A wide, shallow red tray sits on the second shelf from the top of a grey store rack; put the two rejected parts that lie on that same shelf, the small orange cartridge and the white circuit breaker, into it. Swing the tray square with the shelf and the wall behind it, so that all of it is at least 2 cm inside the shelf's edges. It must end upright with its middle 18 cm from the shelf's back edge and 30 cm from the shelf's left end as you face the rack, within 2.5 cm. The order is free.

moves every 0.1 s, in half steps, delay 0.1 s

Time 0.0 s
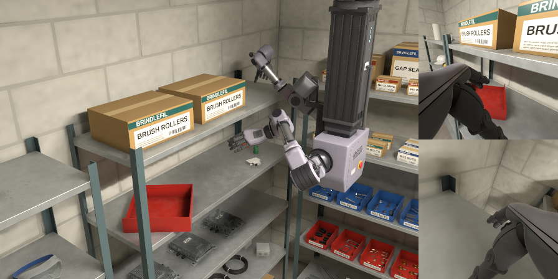C522 R571641841473595514545500589096t515488623i526605624m505606625r484606622l460602603e617654779 L531676676453572551587526543096t515512623i526395624m505394625r484394622l460398603e585673587

hold
B496503500
B486509500
B472517500
B460524500
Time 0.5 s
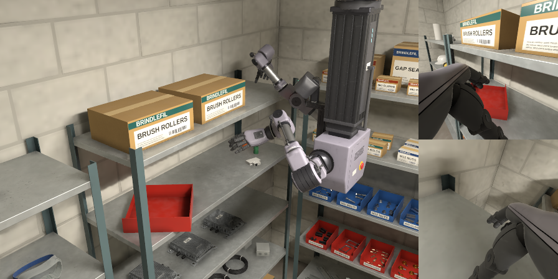C522 R572641837473595514545500589096t515488623i526605624m505606625r484606622l460602603e618654777 L532676672453572551587526543096t515512623i526395624m505394625r484394622l460398603e586673584

B453529500
B451530500
B456527500
B465521500
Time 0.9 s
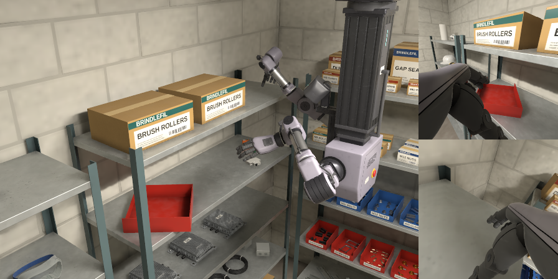C522 R580641813473595514545500589096t515488623i526605624m505606625r484606622l460602603e627654751 L541676649453572551587526543096t515512623i526395624m505394625r484394622l460398603e595674559

B478514500
hold
hold
hold
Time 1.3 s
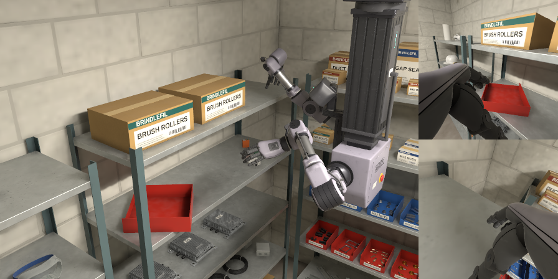C522 R583641807473595514545500589096t515488623i526605624m505606625r484606622l460602603e630654745 L543675642453572551587526543096t515512623i526395624m505394625r484394622l460398603e597674552

hold
hold
hold
Rm500497500
Rm500480498r501487501l501497502
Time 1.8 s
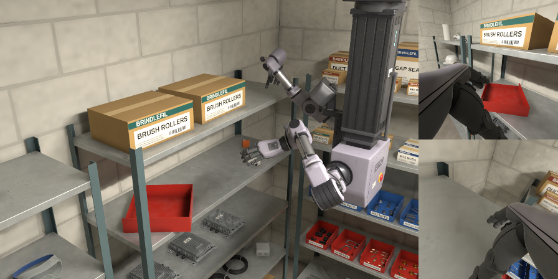C522 R582641807473595514545500589096t515488623i526605624m505606625r484606622l460602603e629654745 L543676643453572551587526543096t515512623i526395624m505394625r484394622l460398603e597673553

Rm500453483r503461494l505476506
Ri500499500m500444459r505440468l511445493
Rm500461454r504450451l512440464
Rm500485467r501476453l507464452
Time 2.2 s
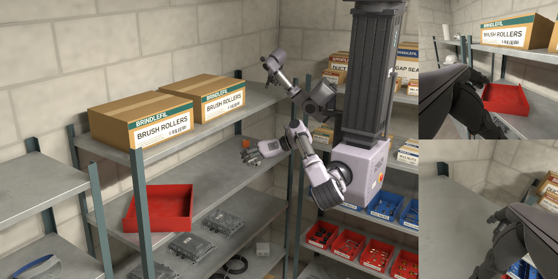C522 R583641807473595514545500589072t515488623i526604625m505546588r489545592l472547596e629654745 L543676642453572551587526543096t515512623i526395624m505394625r484394622l460398603e597673553

Ri500501500r500495474
Rr500500491l500500489
Rt500501500i500497501r500500497l500501496
R498496508508500500500t500504501i499491501r500500499
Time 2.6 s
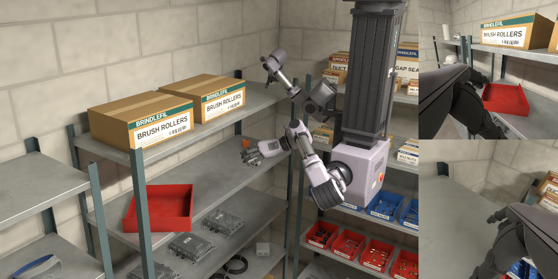C522 R583641807473595514545500589072t515488623i526605624m505544575r489540567l473537562e629654745 L543676642453572551587526543096t515512623i526395624m505394625r484394622l460398603e597673553

R495490515518498503500t500507501i499489501
R499486518525498505500t500509501i499489500
R505484518533498508500t500510501i499490500
R520492510535500510500t500511500i499490500
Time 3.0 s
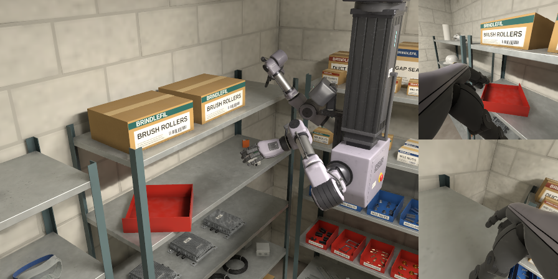C522 R582638811470591527544489589056t515497624i525592626m505544574r489540566l473538560e626660747 L543676642453572551587526543096t515512623i526395624m505394625r484394622l460398603e597673553

R536502498532502512500t500511500i499489500
R554512487527504514500t500511500i499489500
R565520478522504517500t500510500i500495500
R576532468518502518500t500510500i500496500
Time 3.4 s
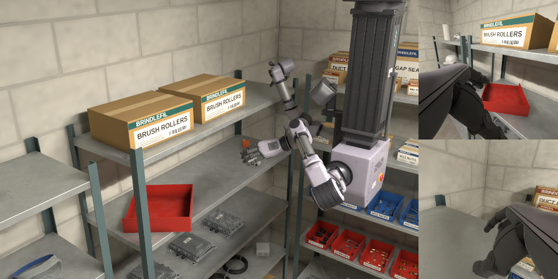C522 R592639810460579548548474584035t515511625i523578626m505544574r489540566l473538560e617685750 L543676642453572551587526543096t515512623i526395624m505394625r484394622l460398603e597673553

R582544464515502519500t500504500i499493499
R582562468511502520500t500496500i500499500
R574578474504502520500t500498500i500499500
R561596485499502518500t500503500
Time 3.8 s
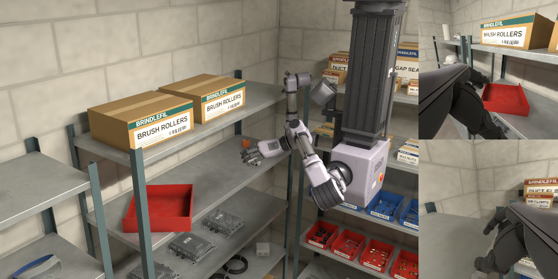C522 R607649804451568554552473581031t515513625i523574625m505544574r489540566l473538560e615700748 L543676642453572551587526543096t515512623i526395624m505394625r484394622l460398603e597673553

R540606497495500515500t500511499i499489498m500500499r500500499l500500499
R516610511495496511500t500501500i500499500r500499500l500499500
R493610523493492508500t500501500i500502500m500499500r500500501
R473604534494488507500m500500501r500500501
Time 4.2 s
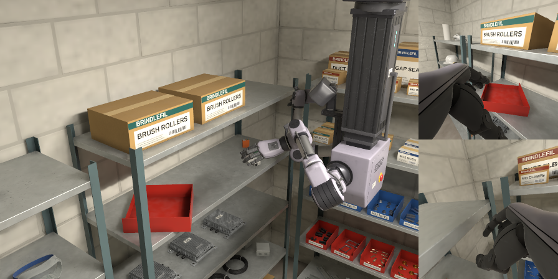C522 R613671804442563552553481583023t515519624i523570625m505544574r489540566l473537559e616721745 L543676642453573551587526543096t515512623i526395624m505394625r484394622l460398603e597673553

R460596542496486505500
R451592546497484503500
R446588549497482503500l500501500
R440584553495480503500
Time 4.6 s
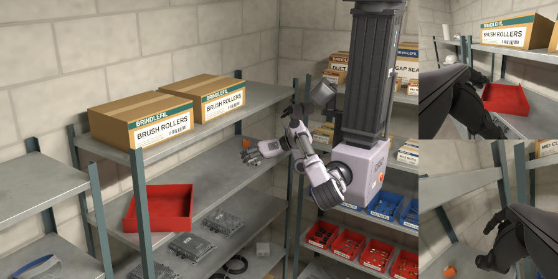C522 R603693814434563542543485589026t515518624i523574625m505544575r489540567l473537560e625744746 L543676642453572551587526543096t515512623i526395624m505394625r484394622l460398603e597673553

R435580556495480503500
R430572561492480500500
R427566562490482499500
R424560567487482500500
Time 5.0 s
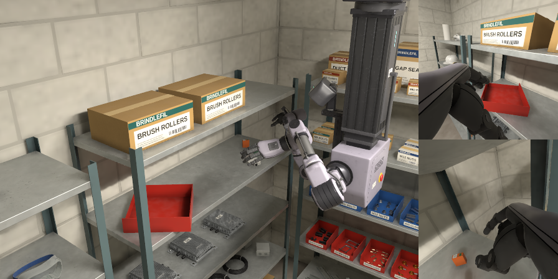C522 R588709826429564528530491595026t515518624i523574625m505544575r489540567l473538560e634752753 L543676643453572551587526543096t515512623i526395624m505394625r484394622l460398603e597674553

R424556567485482502500
R423554571483482501500
R423554571483482501500
R423552569482482503500
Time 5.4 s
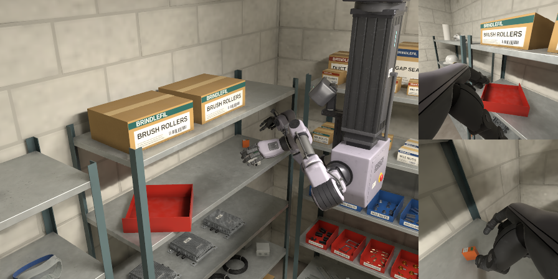C522 R572721840426567511517503599026t515518624i523574625m505544575r489540567l473538560e638747763 L543676642453572551587526543096t515512623i526395624m505394625r484394622l460398603e597674553

R429548564482484505500
R442540554484488506500
R459530540488490505500
R477516522493494502500
